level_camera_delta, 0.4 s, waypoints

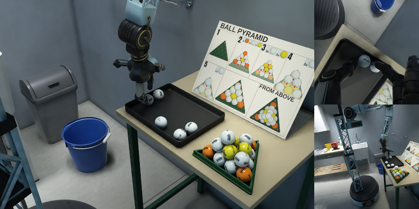R -58 673 1083, 8 96 28, 27 -29 92, 46, tips 0 -36 176, 30 118 163, 0 34 178, -30 125 157. Camera 736, -2 56 83, 100 3 0

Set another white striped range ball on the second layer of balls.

R500521499500500500490t500505500i500507494m500495500r500499501
